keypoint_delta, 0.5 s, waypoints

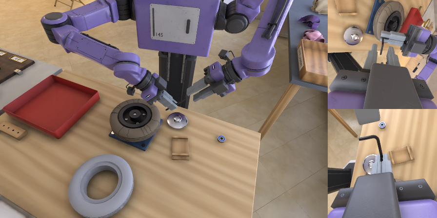R 39 472 457, 70 71 -9, -13 0 -99, 5. L 106 413 452, -70 71 9, -70 -71 9, 25. Base. Camera 637, 1 73 68, 100 -2 0

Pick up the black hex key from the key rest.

R500500500500500496501500505 L458542506500499500499499500 B500500500
